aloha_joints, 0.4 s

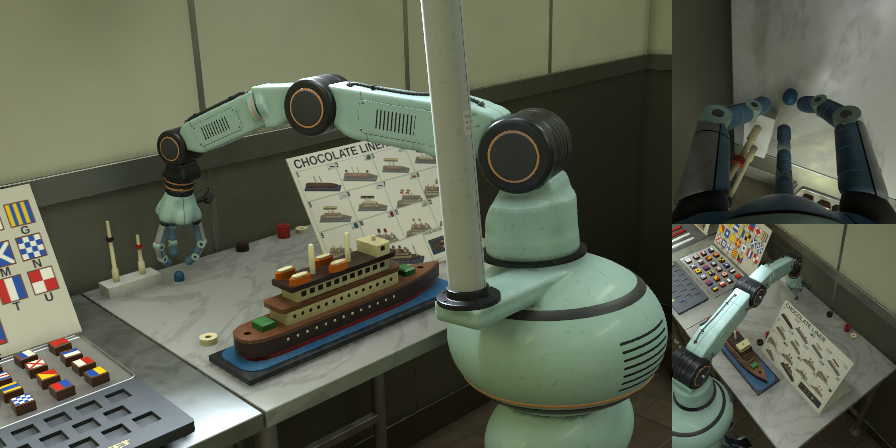R joints -20 70 36 -2 57 -145, 698 260 876, 19 7 -98, -95 26 -17, 36, tips 0 -26 146, 22 13 147, -22 13 146. Torso joints 304. Base. Camera -777 988 1430, 75 -59 -30, -63 -77 -6
[-0.350, 1.214, 0.635, -0.039, 0.989, -2.526, 0.25, 0.000, -0.026, 0.146, 0.022, 0.013, 0.147, -0.022, 0.013, 0.146, 0.304, 0.000, 0.000, 0.000]

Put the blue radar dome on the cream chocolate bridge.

[-0.345, 1.224, 0.649, -0.031, 0.958, -2.534, 0.25, 0.000, -0.026, 0.146, 0.022, 0.013, 0.147, -0.022, 0.013, 0.147, 0.304, 0.000, 0.000, 0.000]
